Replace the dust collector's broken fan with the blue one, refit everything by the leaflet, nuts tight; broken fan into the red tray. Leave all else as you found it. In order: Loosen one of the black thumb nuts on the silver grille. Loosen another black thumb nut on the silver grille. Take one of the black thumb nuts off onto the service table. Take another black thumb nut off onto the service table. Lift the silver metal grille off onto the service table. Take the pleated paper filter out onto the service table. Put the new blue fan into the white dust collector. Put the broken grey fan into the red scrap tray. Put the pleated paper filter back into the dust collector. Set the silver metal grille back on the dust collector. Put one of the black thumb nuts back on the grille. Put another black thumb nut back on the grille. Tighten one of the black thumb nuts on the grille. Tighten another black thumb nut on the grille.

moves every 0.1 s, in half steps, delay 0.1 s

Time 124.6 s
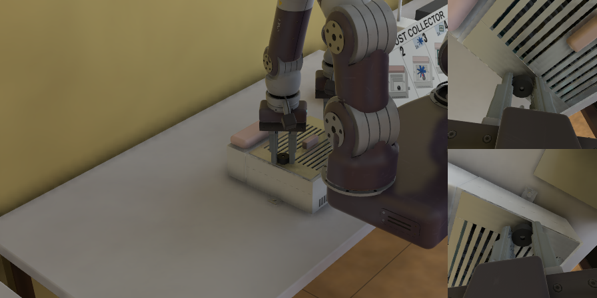C531 R558712622500600500595500468027e585592610 L525712587501600500595499468027e538592559

R502498500500612500500 L500498500501614502500
R502498500500612500500 L500498500501614502500
R502498500500612502500 L500498500501612502500
R502498500500614502500 L500498500501612502500
R502498500500588500500 L500498500501586502500
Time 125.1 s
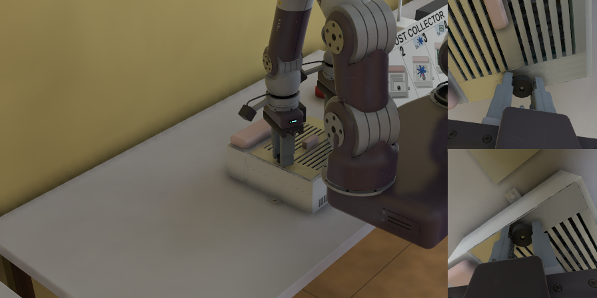C531 R558712622500600500527500404027e585592610 L525712587501600499526499404027e538592559

R502498500500542500500 L500498500501542502500
hold
hold
R502498499500500500510 L500498500502500500510
hold
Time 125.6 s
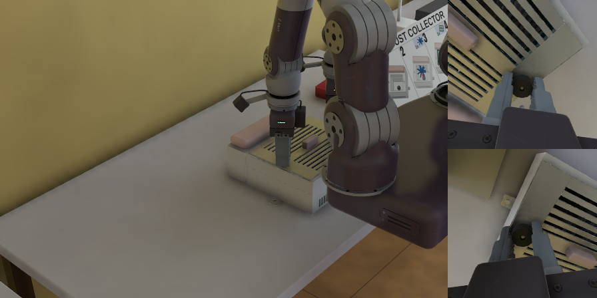C531 R558712622500600500487500401028e585592610 L525712587500600499487499401027e538592559

hold
hold
R502498500500490500500 L502500499500492500500
R502498500500450500500 L502500499500452500500
R500500498500410500500 L500498498500408500500
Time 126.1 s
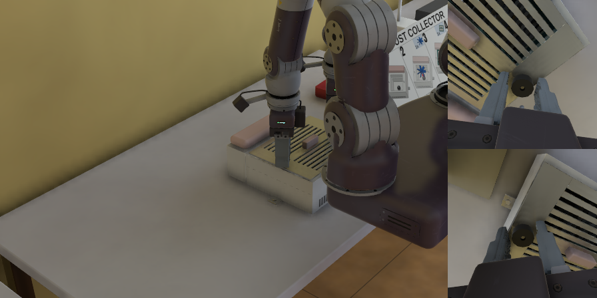C531 R558712622500600500490500400037e585592610 L525712587500600500489500401037e538592559

R500500498500392500500 L500498498500390500500
R500498498500388500500 L500498498500388500500
R502498499502386500500 L502498499500386500500
R502498500502386500500 L502498500500386500500
R500498500500386500500 L502500500502388500500
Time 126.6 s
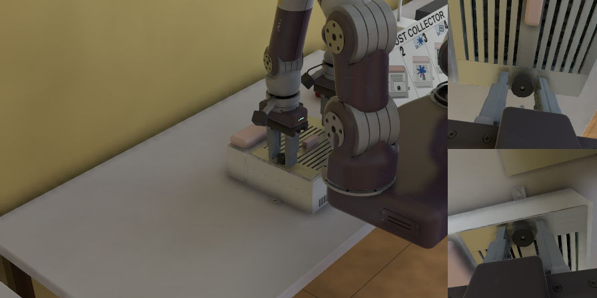C531 R558712622500600500577500437037e585592610 L525712587500600500577500436037e539592559

R500500498500388500500 L500500498502388499500
R502500499502388500500 L500498498500388498500
R502498499502386500500 L500498498500386498500
R500498498500388500500 L502498499500386500500
R500498498500388498500 L502498499500388500500
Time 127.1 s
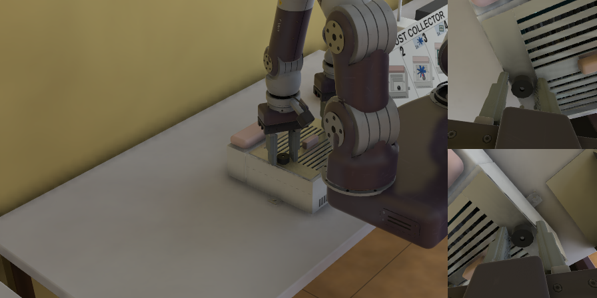C531 R558712622500600500592500539037e586592610 L525712587500600500592500538037e539592559

R502498500502388500500 L500498500500388498500
R502500500502396500463 L500500500502396499463
R500500498500436500500 L502500499502436500500
R500498498500478500500 L502498499500478500500
hold
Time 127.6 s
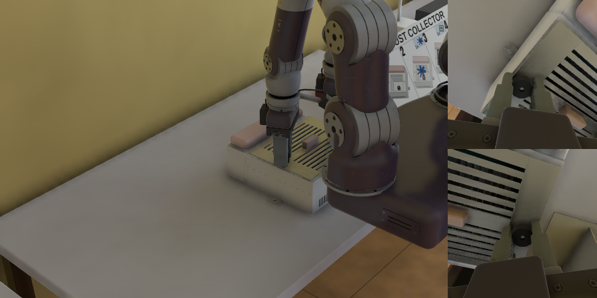C531 R558712622500600500525500597025e586592610 L525712587500600500525500597026e539592559

R500498500500508500500 L502498499500510500500
R500498500500548500500 L502498499500550500500
R500498500500594500500 L502498499500592500500
R500498500498612500500 L502498499500612502500
R500498500498616500500 L502498499500616502500
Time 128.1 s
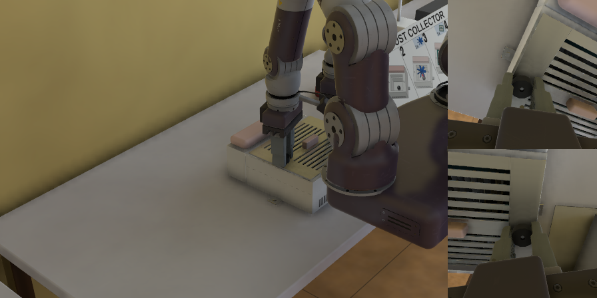C531 R558712622500600500556500583025e585592610 L525712587500600500557500582026e538592559

R500498500498618501500 L502498499500616502500
R502498500498618501500 L500498498498616501500
R502498500498616501500 L500498498498616501500
R502498500500616502500 L500498498500616502500
R502498500500618502500 L500498498500618502500
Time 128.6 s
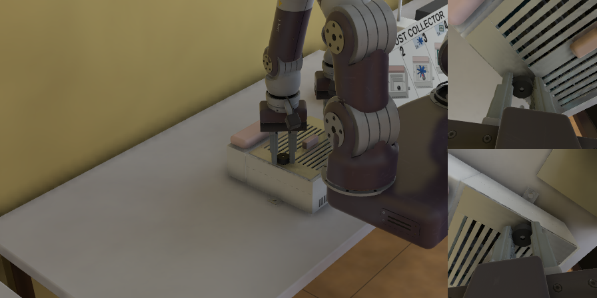C531 R558712622500600500599500488025e585592610 L525712587501600500599499487026e538592559

R502498500500618502500 L500498498500618502500
R502498500500618502500 L500500500500616502500
R502498500500610500500 L500500500500608502500
R502498500500570500500 L500498500501568502500
R502498500500528500500 L500498500501526502500
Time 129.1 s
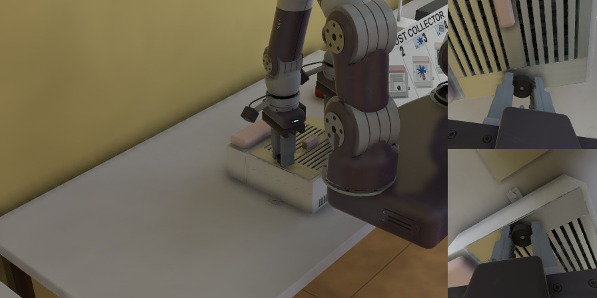C531 R558712622500600500538500407025e585592610 L525712587501600499536499407025e538592559

hold
hold
hold
hold
R500500500500548500500 L500498500500548500500
R500500500500584500500 L500500500500582500500
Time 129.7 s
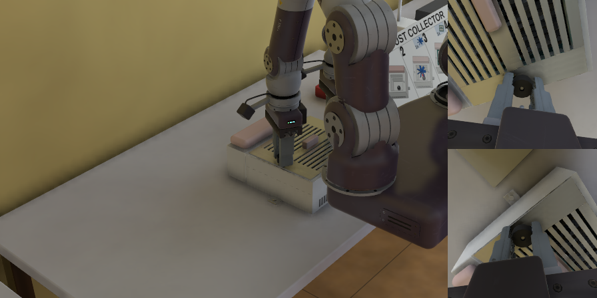C531 R558712622500600500528500404026e585592610 L525712587500600500527500404025e539592559

R500498500500562502500 L500500500500562502500
hold
hold
R502498500500502500517 L502498500502504500517
hold
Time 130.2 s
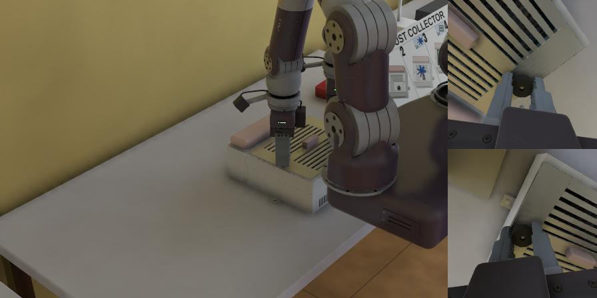C531 R558712622500600500489500401027e585592610 L525712587500600499489499401027e539592559

hold
L500500498
R500496498 L500496498
R500482498 L501482496
R499466496 L499464496
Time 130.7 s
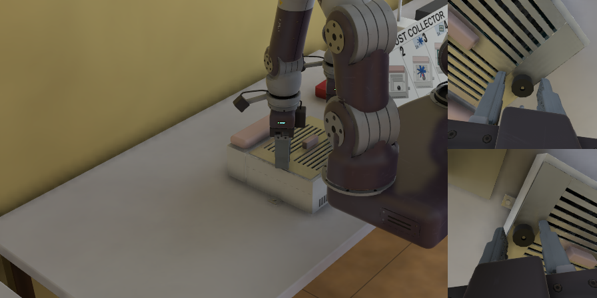C531 R558711622500600500488500401044e585592610 L525712587500600500487500401044e539592559

R498444491 L495442488
R495428488500500500526 L488426483500500500526
R489422485 L481422477
R484422482 L478424474
R486430482 L478432474
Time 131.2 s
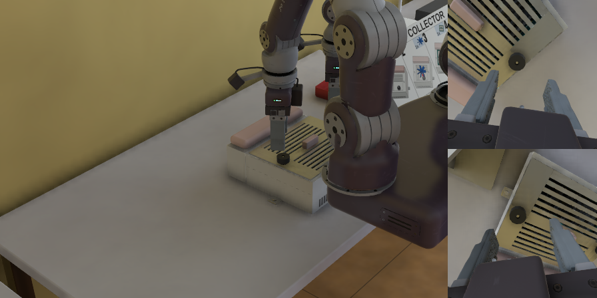C531 R557696620499600500488500401070e596584604 L522696583499600501487501401070e544584545

R489446487 L483448479
R494470492 L490470489
R499490498 L497490497
hold
hold
